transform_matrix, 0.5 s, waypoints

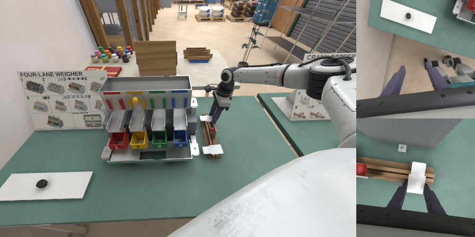R 519 -444 816, 4 10 -99, 91 -42 0, 46. L 320 335 1091, 0 0 -100, 1 -100 0, 61. Base. Head -27 46. Camera 141 -37 1361, 61 -32 -72, -46 -89 0
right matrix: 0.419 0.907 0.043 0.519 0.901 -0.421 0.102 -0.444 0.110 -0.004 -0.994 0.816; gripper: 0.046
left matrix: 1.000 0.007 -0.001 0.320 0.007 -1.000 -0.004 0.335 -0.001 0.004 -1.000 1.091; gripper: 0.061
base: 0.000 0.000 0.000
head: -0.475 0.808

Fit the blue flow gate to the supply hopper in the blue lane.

right matrix: 0.437 0.898 0.047 0.515 0.894 -0.440 0.085 -0.443 0.097 0.005 -0.995 0.843; gripper: 0.040
left gripper: 0.057
